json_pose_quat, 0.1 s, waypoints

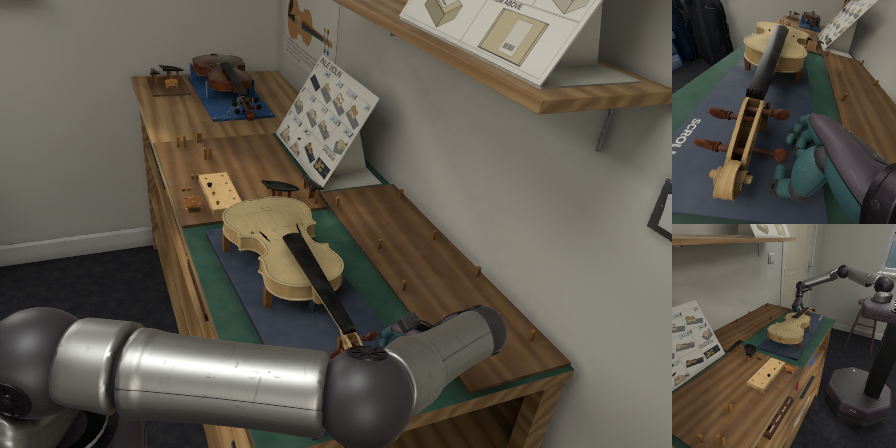R 569 124 17, -40 6 -91, 14 99 0, 20, tips 17 22 107, 17 71 107, 6 43 75, -10 40 66, -22 39 59. Base. Camera 158 -529 775, 35 78 -52, 93 -36 8
{"arm": {"position": [0.569, 0.124, 0.017], "rotation": [0.207, -0.070, -0.976, -0.015], "gripper": 0.020, "thumb": [0.017, 0.022, 0.107], "index": [0.017, 0.071, 0.107], "middle": [0.006, 0.043, 0.075], "ring": [-0.010, 0.040, 0.066], "little": [-0.022, 0.039, 0.059]}, "base": [0.000, 0.000, 0.000]}

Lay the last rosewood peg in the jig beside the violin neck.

{"arm": {"position": [0.564, 0.124, 0.012], "rotation": [0.206, -0.069, -0.976, -0.013], "gripper": 0.019, "thumb": [0.017, 0.022, 0.106], "index": [0.017, 0.071, 0.108], "middle": [0.006, 0.043, 0.074], "little": [-0.021, 0.039, 0.059]}}
